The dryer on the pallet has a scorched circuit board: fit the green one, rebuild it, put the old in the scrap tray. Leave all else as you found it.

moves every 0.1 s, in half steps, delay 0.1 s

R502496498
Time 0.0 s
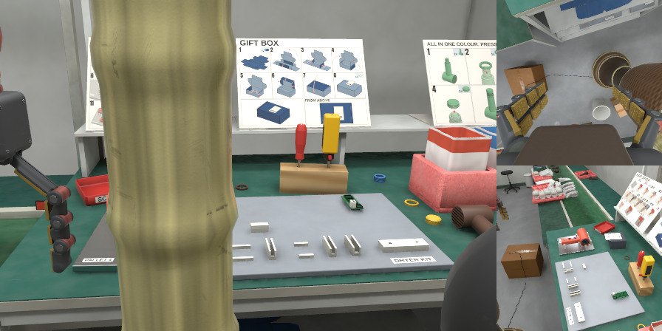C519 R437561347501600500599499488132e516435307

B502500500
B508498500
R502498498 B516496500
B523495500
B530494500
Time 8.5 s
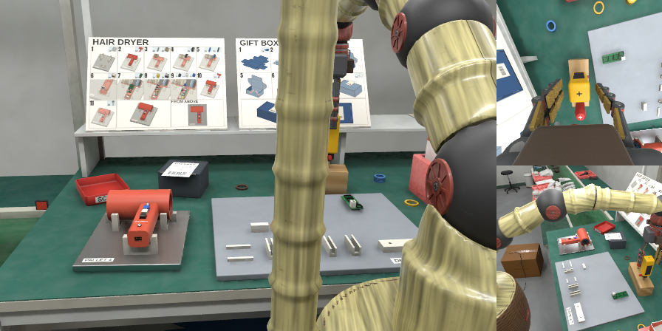C519 R561567545501600500492500400072e562483439

R503574494
R503568494
R503558496
R502538500
R502522500504500501500
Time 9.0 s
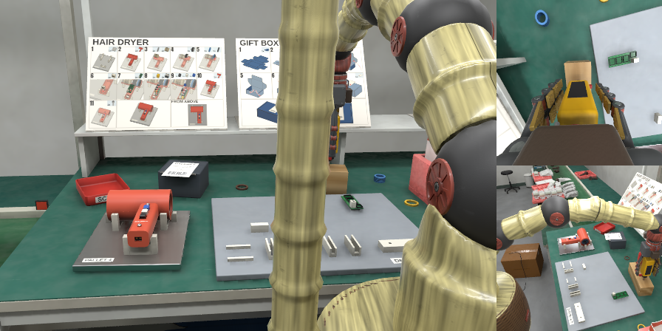C519 R561585545501600500493500400072e563489441

R503506505506500499500
R503498507506500499500
R503494508506500501500
R503496508506500501500
hold
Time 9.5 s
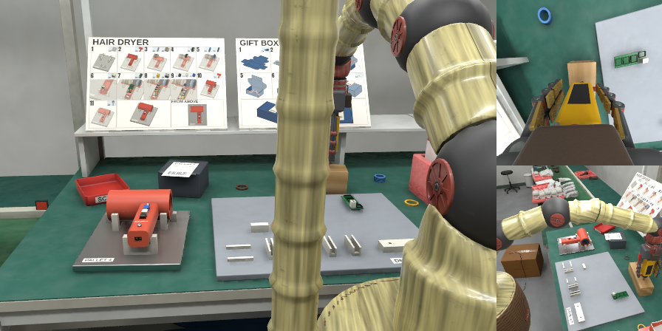C519 R562587547501600504492504400073e563490442

hold
R501492492498500500500
R500484484496500499500
R501476482494500501500
R501476482494500501500
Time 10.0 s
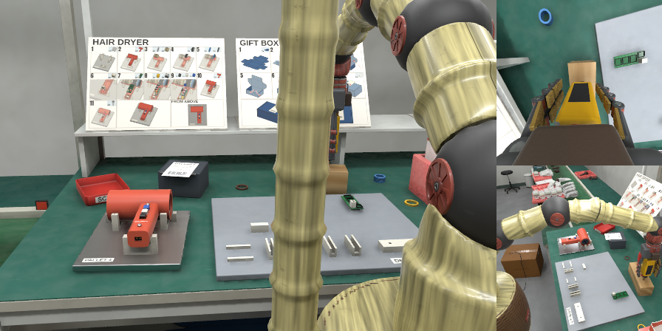C519 R561586546502600503492503400072e562489441

R502480488
R501482492498500500500
hold
hold
hold
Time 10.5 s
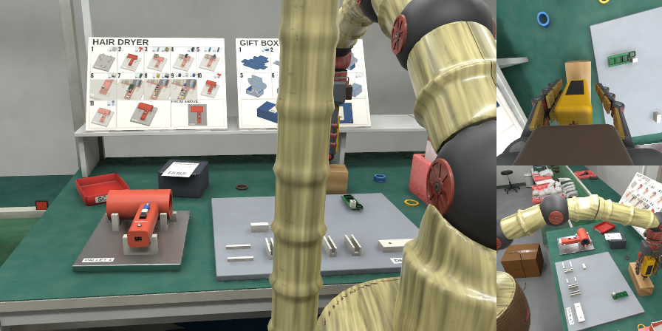C519 R561582544501600501492501400072e562488441

R503496496500500500460
R503496496500500500460
R501496496500500500460
hold
hold
R503496496500500500460
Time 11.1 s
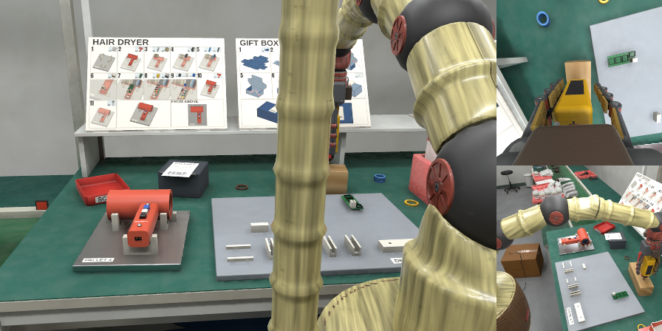C519 R561582544502600500492500400062e562488441

R503496494500500500460
R503496496500500500460
R503496494500500500460
R503496494500500500490
R503496494500500500490
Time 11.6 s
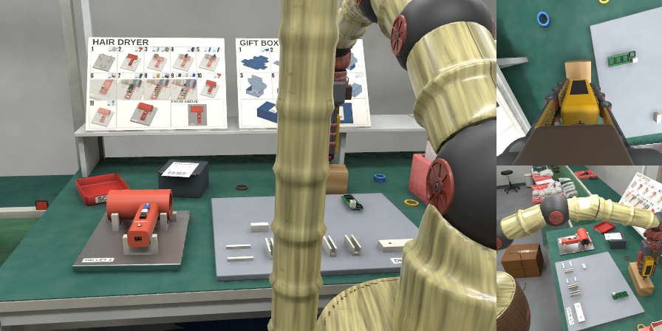C519 R561582545502600501492501400041e562488441

R503496494500500502490
hold
hold
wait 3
R501480496
R501462496
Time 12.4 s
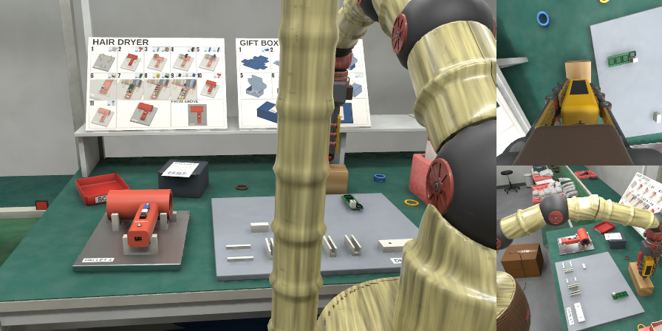C519 R561582544501600501492501400041e563487441

R501436496500498500500
R501422496
R500412498
R499414496500498500500
R490426486
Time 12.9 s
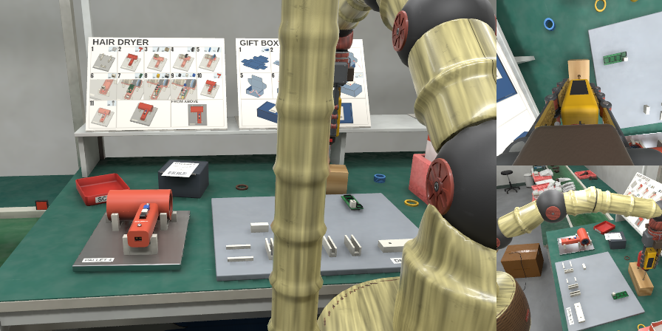C519 R561567544501600500493500400041e562483439

R477438476500498500500
R459450460500498500500
R443458445500498500500
R429470433500498500500
R422478428500496500500
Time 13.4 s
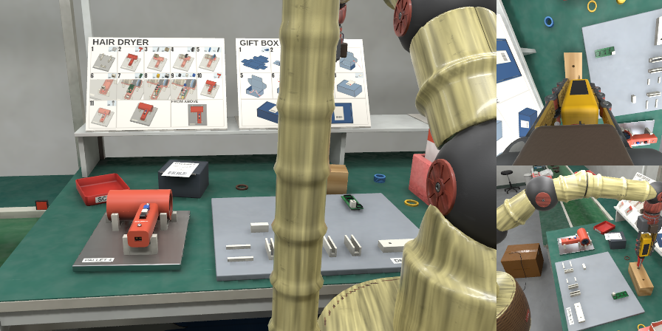C519 R553553537501600501495501400041e558471431

R420488426
R420492428498498502500
R417496429
R415496431498498502500
R413494433
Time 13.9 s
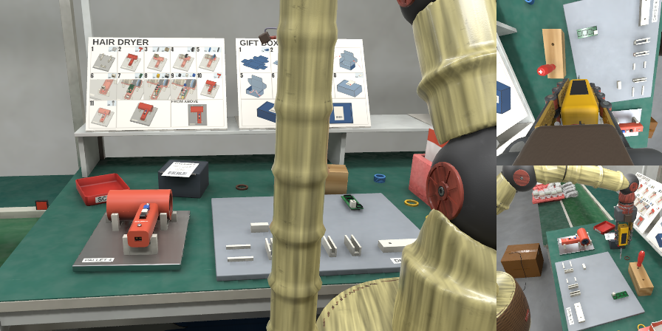C519 R530551518501600501498501400041e549458416

R412494435500496502500
R410496438
R410496440498498502500
R407496444498498502500
R405498446
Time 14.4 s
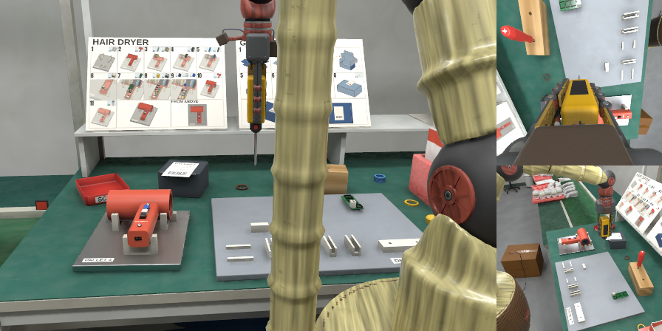C519 R506551502501600501500501400041e540452406

R404498448500498502500
R404496448500496502500
R405496446
R405496446
R407496446500498502500
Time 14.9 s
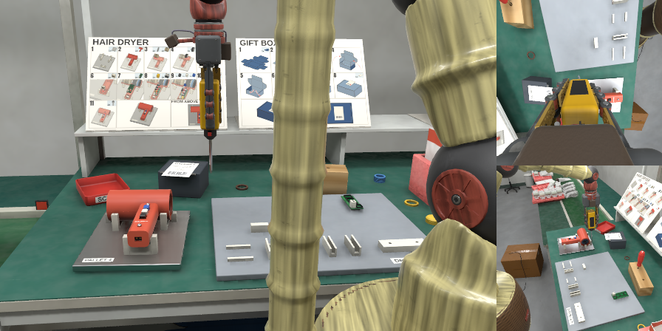C519 R479552489501600500502500400041e529451401

R408496448
R414498453500498502500
R425500459
R444506468498498502500
R463510476
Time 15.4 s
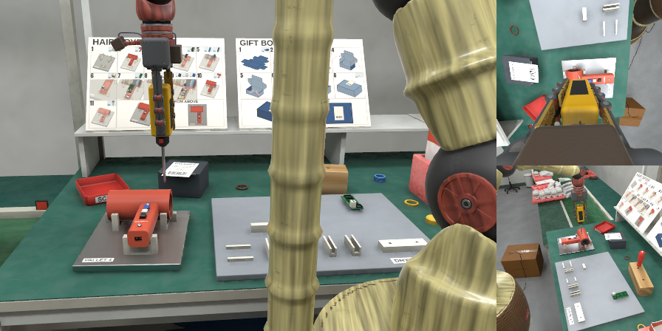C519 R455553476501600500504500400041e519454397

R484516488
R497518493
R503508496
hold
hold
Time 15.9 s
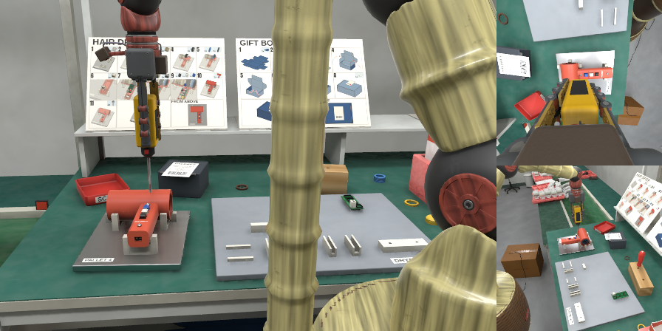C519 R450558473500600499504499400041e515456398

R503494496
hold
hold
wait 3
R501502494
R497510490
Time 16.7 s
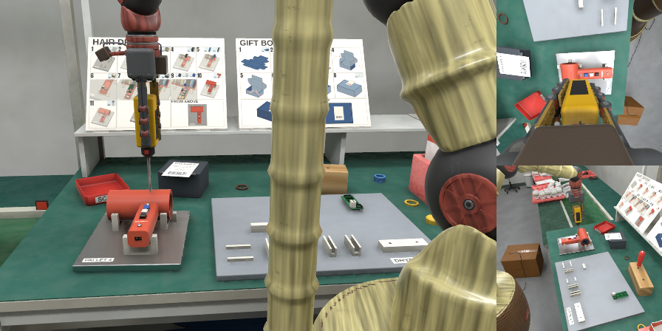C519 R450558473500600499505499400041e516456397

R495514489
R495512489
R499512492
R501508494
R503502496
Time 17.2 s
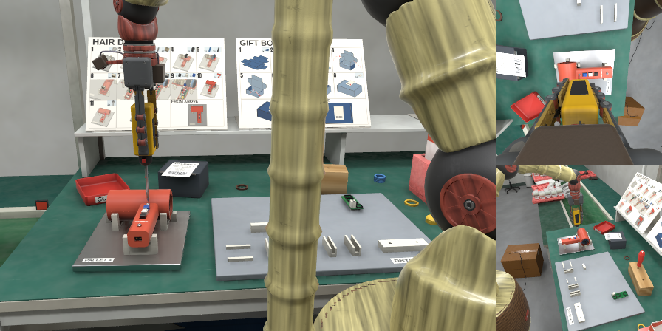C519 R448563472501600499505499400041e514457398

hold
hold
hold
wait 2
R503500496
R503506496
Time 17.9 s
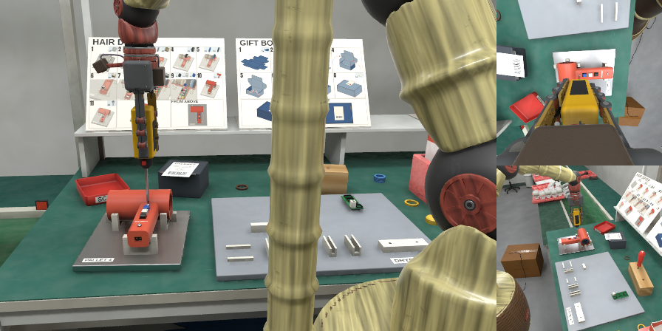C519 R448564472500600499505499400041e514457398

R503508496
R502510498
R502512498
hold
hold
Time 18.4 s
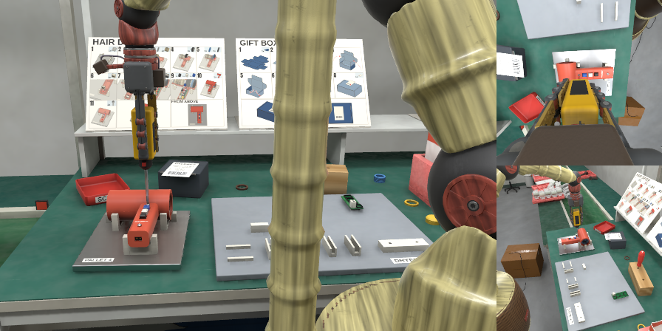C519 R448564472500600499504499400041e514458398

hold
hold
R505512497
hold
R505510497
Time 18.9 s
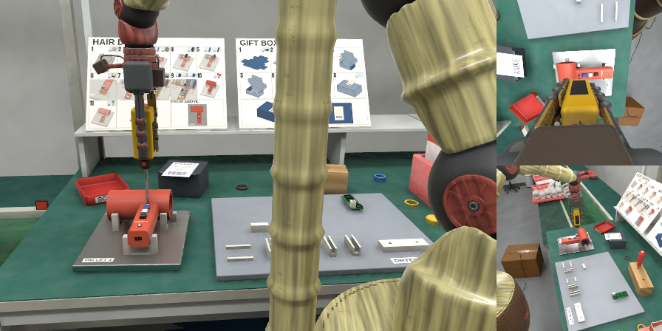C519 R448564472500600499504499400041e513458399

hold
hold
hold
hold
hold
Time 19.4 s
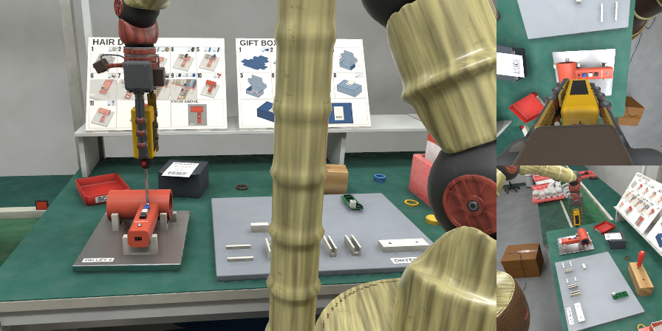C519 R448564472500600499504499400041e514458399

R503512496
R503510496
hold
hold
hold
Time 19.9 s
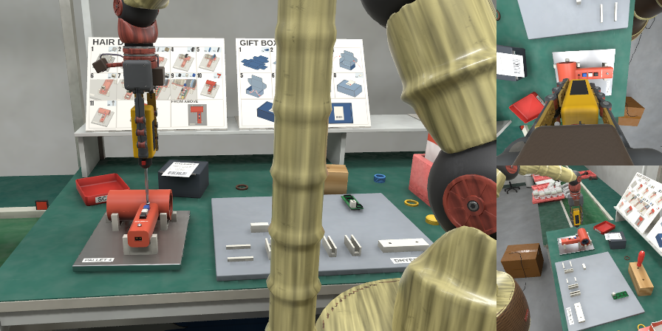C519 R448564472501600499504499400041e513458399

hold
hold
R505512497
R505510497
hold
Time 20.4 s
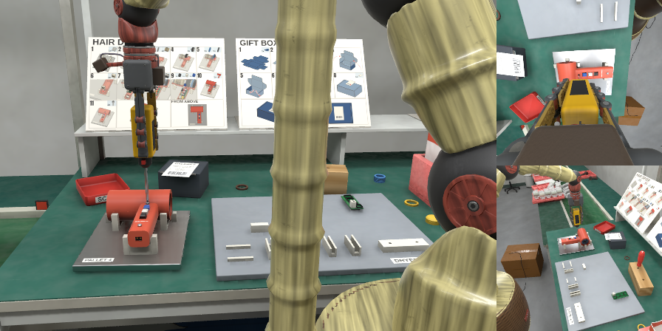C519 R448564472500600499504499400041e514458398

hold
hold
hold
R505512497
hold
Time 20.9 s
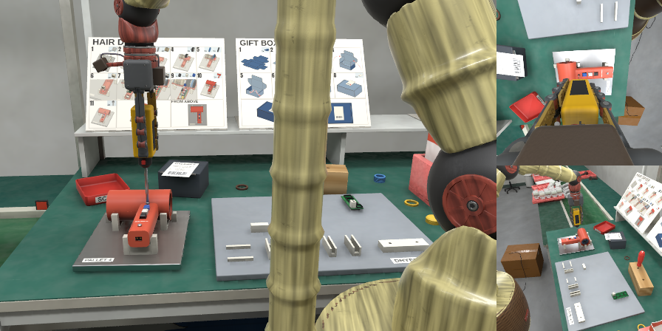C519 R448564472500600499504499400041e514458398

hold
R505510497
hold
hold
R505508497
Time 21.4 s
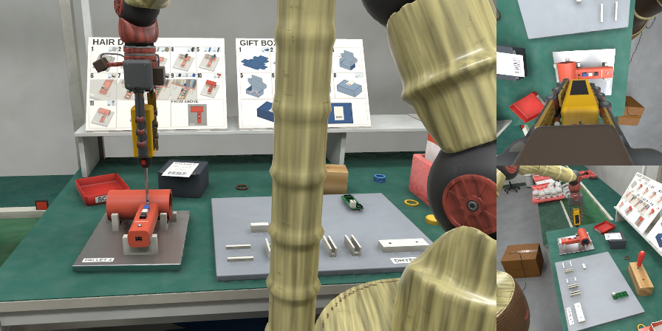C519 R448564472500600499504499400041e514458398

R505496497
R503484496
R503470494
R504460488
R506468473
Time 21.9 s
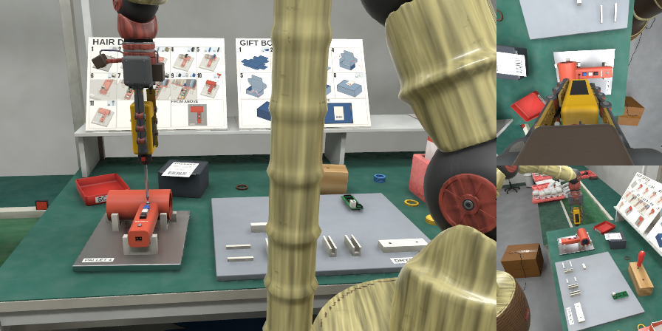C519 R448561472500600499505499400041e514457397

R506480458
R507490440
R504494430
R505496424
R507498426500498500500
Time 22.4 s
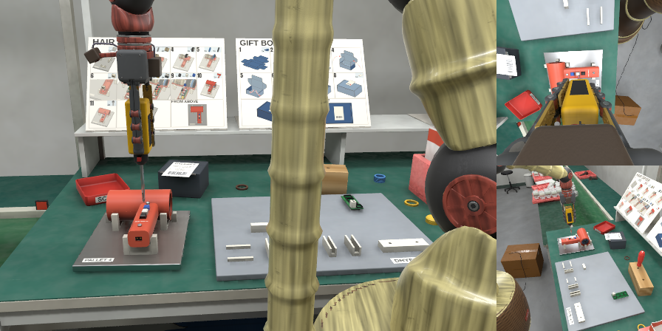C519 R449558458500600500505500400041e518450389

R507500438
R505504454500500500500
R504510474
R502514488
R503508494
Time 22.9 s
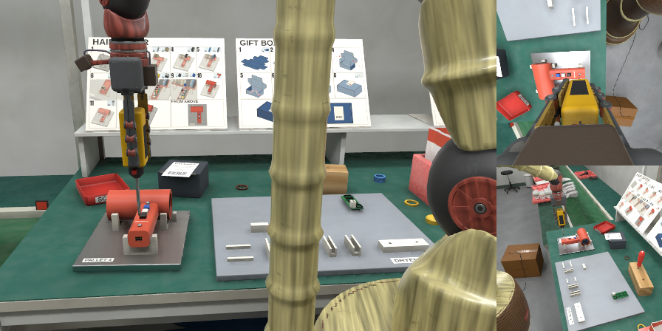C519 R450561446500600501505501400041e520446381

hold
hold
hold
hold
hold
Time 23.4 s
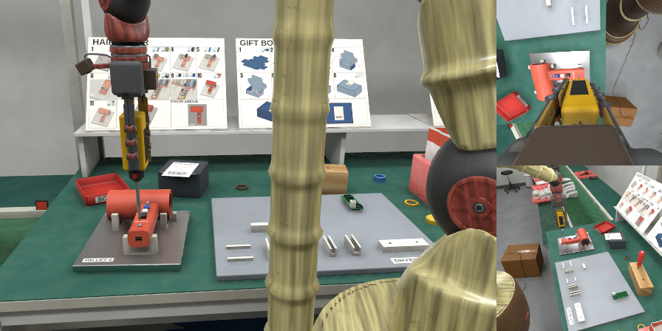C519 R450562446500600500505500400041e520446381

hold
hold
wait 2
R503502496
R501508496
R501508496
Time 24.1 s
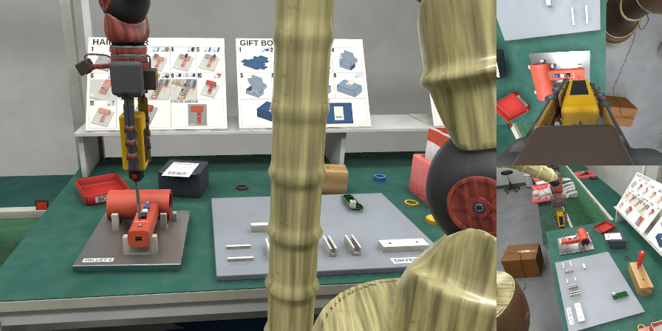C519 R450562446500600500505500400041e520447381

hold
hold
hold
hold
R502494498
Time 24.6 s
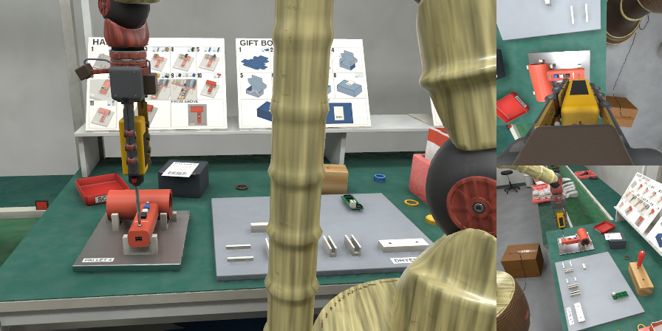C519 R450564445500600500505500400041e519447382

R502494500
hold
hold
hold
R503496496
R502502498
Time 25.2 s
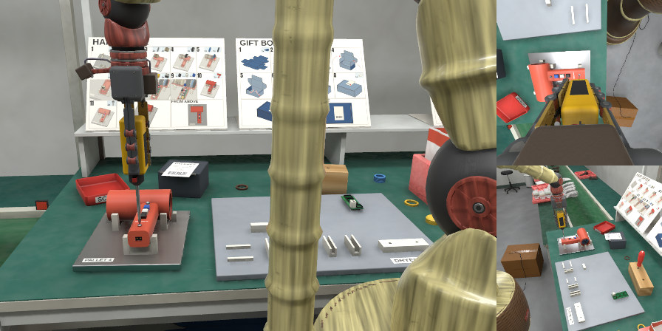C519 R450564446500600500505500400041e519447382

R502508498
R502510498
R502512498
hold
R502510498
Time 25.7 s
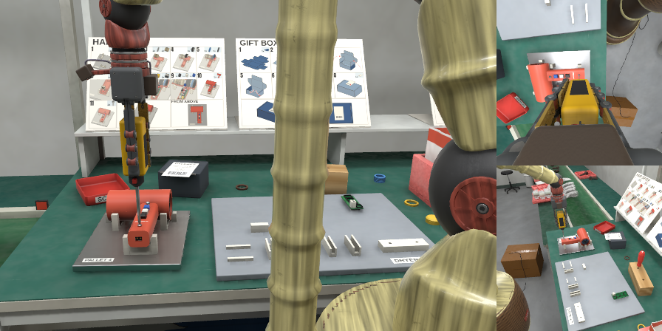C519 R450564446500600500505500400041e519448383

hold
hold
hold
hold
hold
